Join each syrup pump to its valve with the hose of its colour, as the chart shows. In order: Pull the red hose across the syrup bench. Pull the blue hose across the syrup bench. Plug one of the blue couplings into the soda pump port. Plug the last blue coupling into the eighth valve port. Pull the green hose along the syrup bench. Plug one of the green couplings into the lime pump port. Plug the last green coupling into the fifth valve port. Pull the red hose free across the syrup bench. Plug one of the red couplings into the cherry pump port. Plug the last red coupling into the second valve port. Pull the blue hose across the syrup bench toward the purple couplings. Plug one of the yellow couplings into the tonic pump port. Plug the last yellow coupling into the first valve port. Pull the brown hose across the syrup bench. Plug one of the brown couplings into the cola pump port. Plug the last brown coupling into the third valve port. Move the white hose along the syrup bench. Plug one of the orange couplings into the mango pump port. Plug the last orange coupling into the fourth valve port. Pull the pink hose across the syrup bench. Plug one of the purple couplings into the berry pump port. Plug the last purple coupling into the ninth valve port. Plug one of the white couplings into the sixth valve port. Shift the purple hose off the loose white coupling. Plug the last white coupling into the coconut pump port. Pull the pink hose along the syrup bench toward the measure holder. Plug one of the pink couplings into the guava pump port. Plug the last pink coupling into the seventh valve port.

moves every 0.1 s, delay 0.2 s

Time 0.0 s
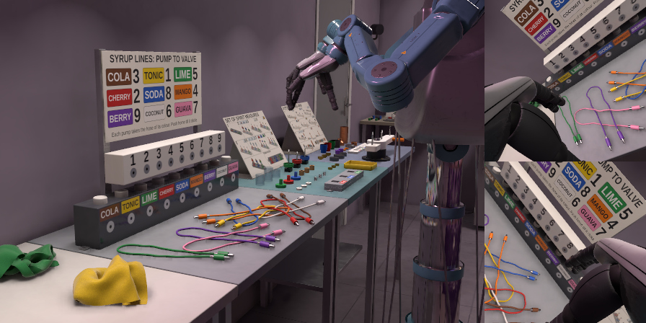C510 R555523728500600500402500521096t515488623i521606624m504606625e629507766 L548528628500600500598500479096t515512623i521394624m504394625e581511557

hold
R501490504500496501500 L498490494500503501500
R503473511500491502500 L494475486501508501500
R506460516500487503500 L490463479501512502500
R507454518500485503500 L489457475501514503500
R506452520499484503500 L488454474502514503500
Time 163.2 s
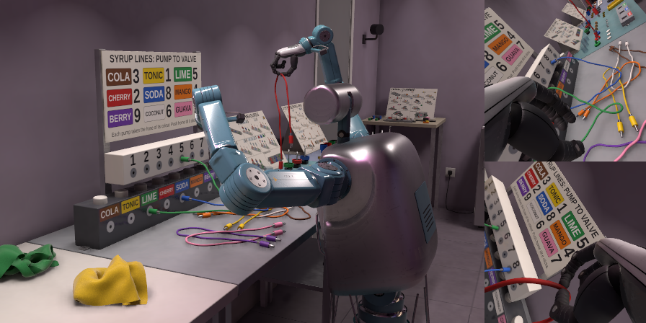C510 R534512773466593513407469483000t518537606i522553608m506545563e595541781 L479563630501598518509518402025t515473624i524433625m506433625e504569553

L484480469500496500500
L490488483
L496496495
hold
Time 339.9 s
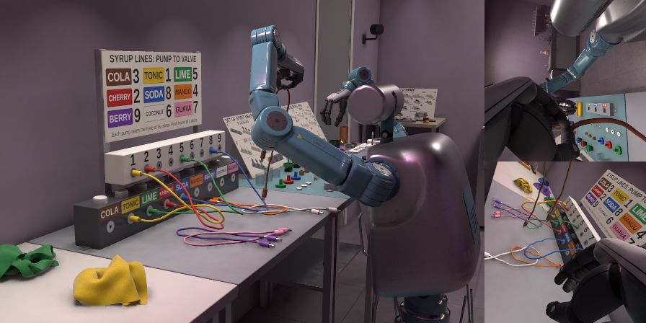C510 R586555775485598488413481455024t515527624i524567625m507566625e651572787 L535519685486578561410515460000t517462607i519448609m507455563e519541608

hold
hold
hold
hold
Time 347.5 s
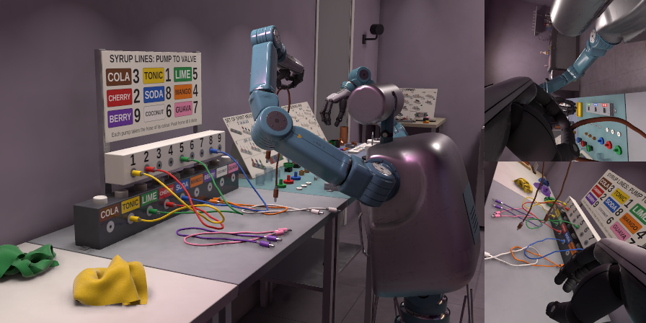C510 R586555775485598488413481455024t515527624i524567625m507566625e651572787 L535519685486578561410515460000t517462607i519448609m507455563e519541608

hold
hold
hold
hold
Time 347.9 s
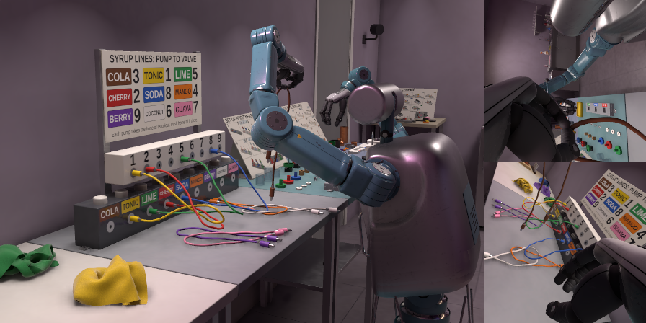C510 R586555775485598488413481455024t515527624i524567625m507566625e651572787 L535519685486578561410515460000t517462607i519448609m507455563e519541608

hold
hold
hold
hold
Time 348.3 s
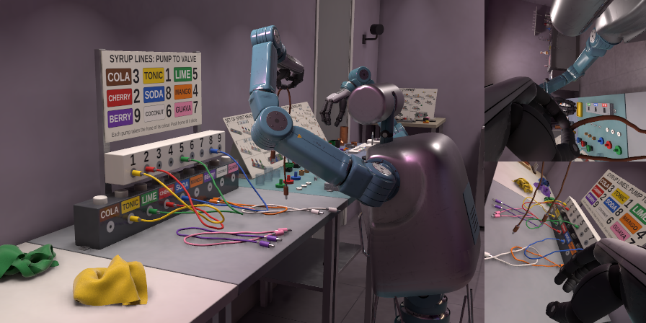C510 R586555775485598488413481455024t515527624i524567625m507566625e651572787 L535519685486578561410515460000t517462607i519448609m507455563e519541608

hold
hold
hold
hold
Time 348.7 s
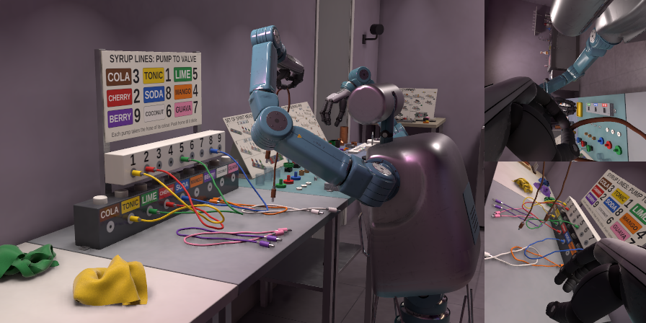C510 R586555775485598488413481455024t515527624i524567625m507566625e651572787 L535519685486578561410515460000t517462607i519448609m507455563e519541608

hold
hold
hold
hold
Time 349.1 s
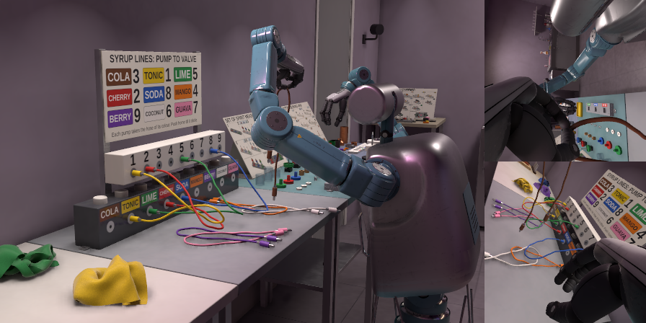C510 R586555775485598488413481455024t515527624i524567625m507566625e651572787 L535519685486578561410515460000t517462607i519448609m507455563e519541608

hold
hold
hold
hold
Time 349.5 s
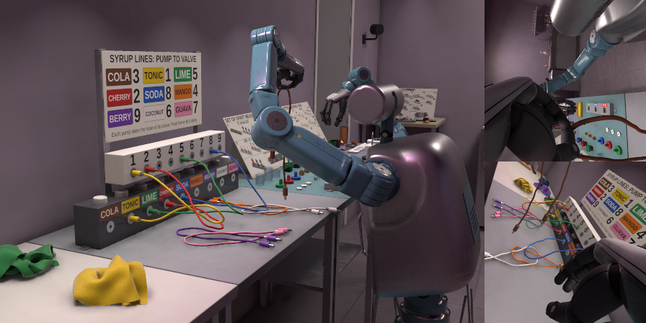C510 R586555775485598488413481455024t515527624i524567625m507566625e651572787 L535519685486578561410515460000t517462607i519448609m507455563e519541608

hold
hold
hold
hold
